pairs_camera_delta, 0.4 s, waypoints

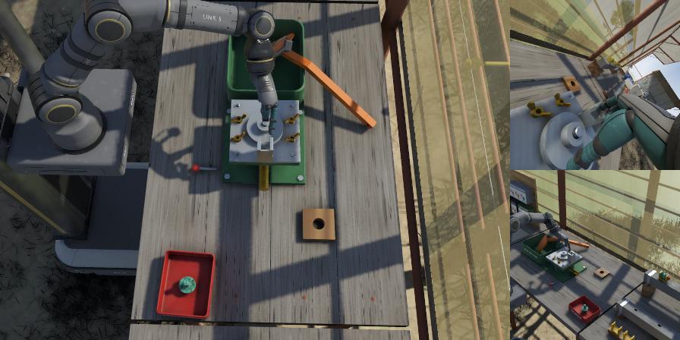R 26 -133 1197, -9 52 85, 23 84 -49, 60, tips 13 -10 103, 13 89 104, 5 36 66. Base. Camera 1224, 0 -39 -92

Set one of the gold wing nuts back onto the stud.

position x=-1 y=-3 z=-4 grip=-19 thumb thumb_x=+0 thumb_y=+12 thumb_z=+1 index index_x=+0 index_y=-18 index_z=+1 middle middle_x=+0 middle_y=+0 middle_z=-2 | base forward=+0 left=+0 turn_left=+0.0
